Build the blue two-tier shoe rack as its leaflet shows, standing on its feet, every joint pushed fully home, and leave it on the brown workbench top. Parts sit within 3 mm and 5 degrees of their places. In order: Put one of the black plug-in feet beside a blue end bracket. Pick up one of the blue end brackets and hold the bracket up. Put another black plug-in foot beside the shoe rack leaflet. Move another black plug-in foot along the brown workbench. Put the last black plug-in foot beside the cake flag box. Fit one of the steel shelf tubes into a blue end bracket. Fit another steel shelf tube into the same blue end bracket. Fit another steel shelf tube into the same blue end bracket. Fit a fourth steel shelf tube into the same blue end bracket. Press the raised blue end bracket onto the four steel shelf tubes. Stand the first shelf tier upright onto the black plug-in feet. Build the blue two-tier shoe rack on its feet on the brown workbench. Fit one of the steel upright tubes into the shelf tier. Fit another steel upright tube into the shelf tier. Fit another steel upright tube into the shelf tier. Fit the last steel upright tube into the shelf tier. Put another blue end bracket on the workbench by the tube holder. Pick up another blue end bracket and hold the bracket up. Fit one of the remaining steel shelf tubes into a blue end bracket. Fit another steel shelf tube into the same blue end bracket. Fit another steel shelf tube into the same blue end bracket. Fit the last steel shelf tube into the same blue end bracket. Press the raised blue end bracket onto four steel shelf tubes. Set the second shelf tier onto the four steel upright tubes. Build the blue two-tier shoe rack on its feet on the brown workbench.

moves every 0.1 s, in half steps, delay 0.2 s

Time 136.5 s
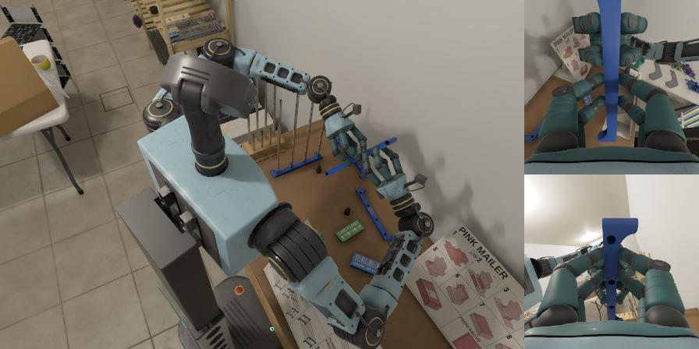C554 R573694406454455576571534562014t519484631i519514631m481514631r481484631e552724303 L563705411545545423428467439012t519513630i519485631m481486631r481514630e466669474

Ri499492497m499492497r499509497
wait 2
Rt500503499i500495498m500495498r500506498
Rt500501500i500499500m500499500r500501500
Rt500498500i500502500m500502500r500498500
Rt500496500i500504500m500504500r500496500
Rt500492500i500509500m500509500r500492500
Rt500492500i500509500m500509500r500492500
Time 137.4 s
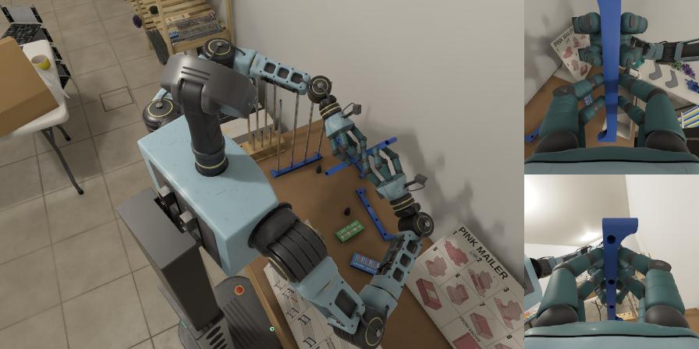C554 R573694406454455576571533562020t519481631i519517631m481517631r481481632e552724303 L563705411545545423428467439011t519513630i519486631m481486631r481514630e466669474

Rt500495500
Ri500503500
hold
hold
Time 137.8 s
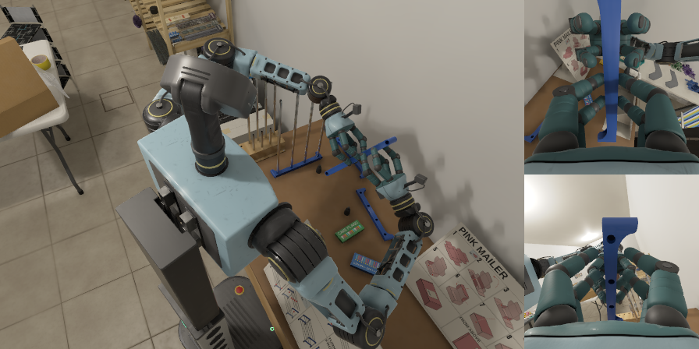C554 R573694406454455576571533562034t519475631i519525631m481525631r481474632e552724303 L563705411545545423428467439011t519513630i519486631m481486631r481514630e466669474

R498500496 L496498502
R501502493r500501500 L494496502
R506508484e491508504 L491494508
R511514476e486510504 L487488514
R515520465e487508499 L479480527502502504500
R520522461e489504496 L466470543501502508500
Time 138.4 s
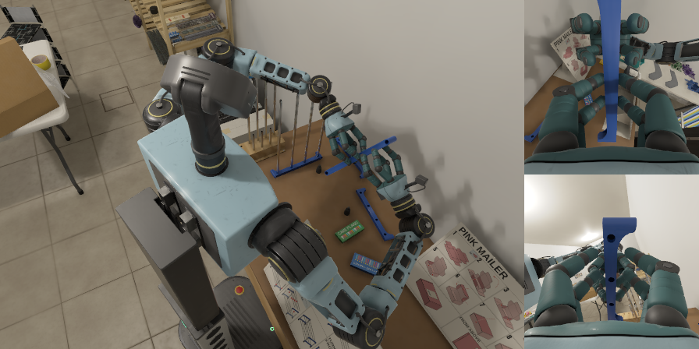C554 R574695404454454576571533562034t519475631i519525631m481525631r481475632e550725303 L563705412545545423428467439011t519513630i519486631m481486631r481514630e465668475

R520520461e490506498 L453460562505500517500
R515516470e491508504 L441454584509498527500
R510512478e492508506 L433452603513492536500
R503506488e494506507 L433458618519486544500
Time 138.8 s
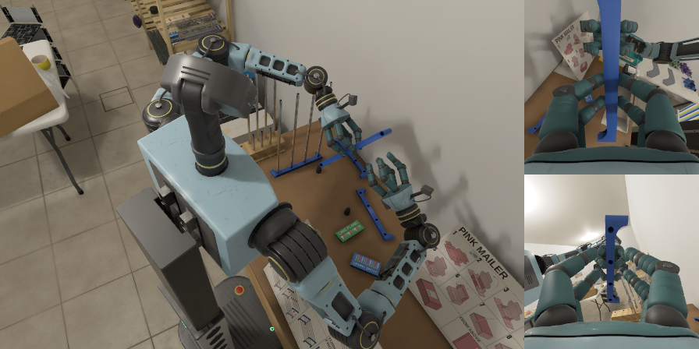C554 R578699398454455576571534562034t519475631i519525631m481525631r481475632e548726302 L557699421541550424431463438011t519513630i519486631m481486631r481514630e459663477

L437466627523478549500
L445476630528470551500
L453486629531464552500t500477488m500536476
L462494623532458549500e496444485
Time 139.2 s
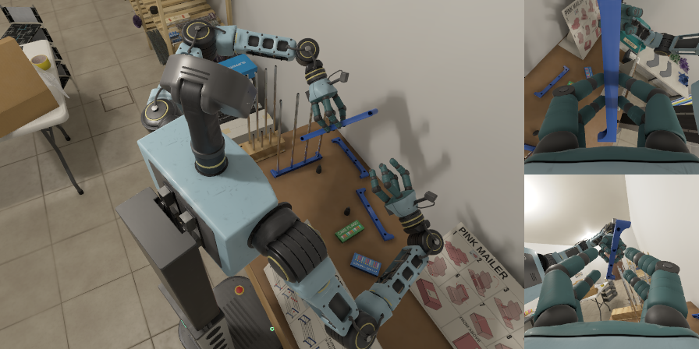C554 R579700396454455576571533562034t519475631i519525631m481525631r481475632e547726302 L546694441534567434448455427011t519513630i519486631m481486631r481514630e451653477

L468498618533456547500
L474502611534452544500
L477506604534450544500
L480512596535448541500
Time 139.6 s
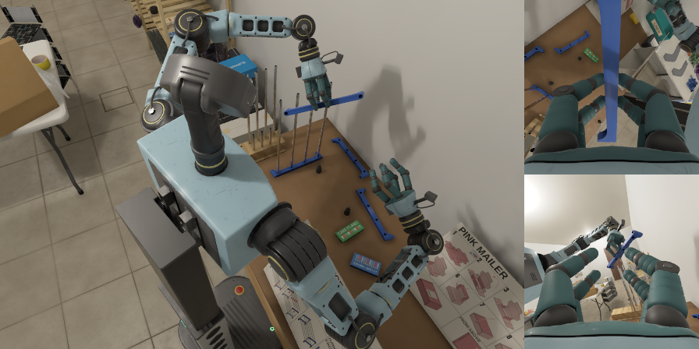C554 R579700396454455576571533562034t519475631i519525631m481525631r481475632e547726302 L542694459528583452475458413011t519513630i519486631m481486631r481514630e450645475

L486516589536448539500
L491520580536446537500
L493522570537448534500
L497524558532452530500e550496479
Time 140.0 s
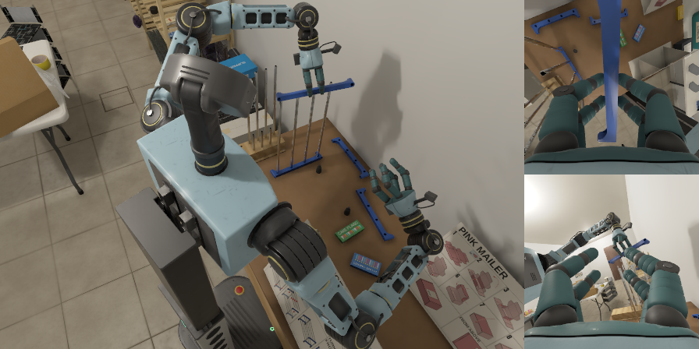C554 R579700396454455576571533562034t519475631i519525631m481525631r481475632e547726302 L538697476516596477514475404011t519513630i519486631m481486631r481514630e455641471

L500524546530458524500e546508485
L501520532523468518500e537514490
L500514520516478513500e528512494
L498508510
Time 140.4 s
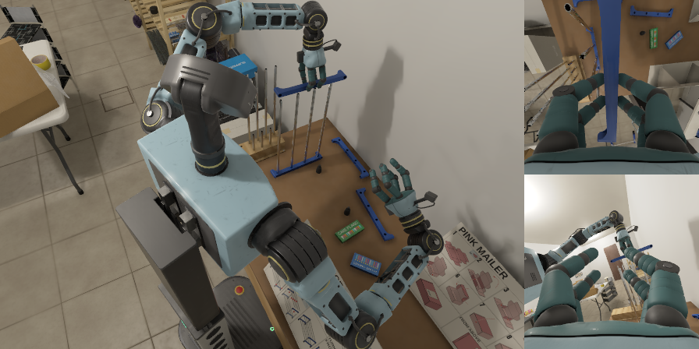C554 R579700396454455576571533562034t519475631i519525631m481525631r481475632e547726302 L538700484505600494537492407011t519513630i519486631m481486631r481514630e461640469

hold
L496500500503498501500
hold
hold
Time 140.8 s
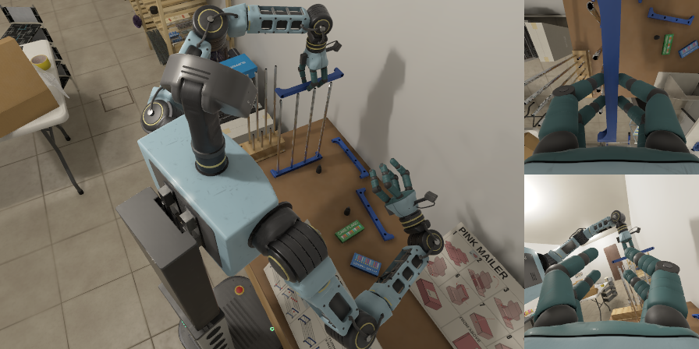C554 R579700396454455576571533562034t519475631i519525631m481525631r481475632e547726302 L538702487501600500544499410011t519513630i519486631m481486631r481514630e463641469

hold
hold
hold
R496500500
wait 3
L495506504
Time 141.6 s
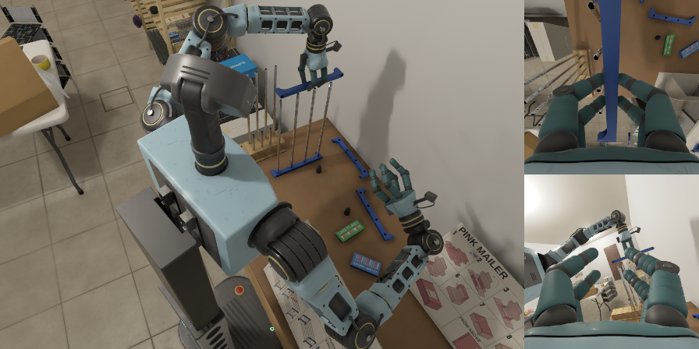C554 R579700396454455576571533562034t519475631i519525631m481525631r481475632e547726302 L538702487501600500544500410011t519513630i519486631m481486631r481514630e463641468

L493512509
L491524519
L487532525500502500500
L486536528t500478489m500536475
L487536525502502499500
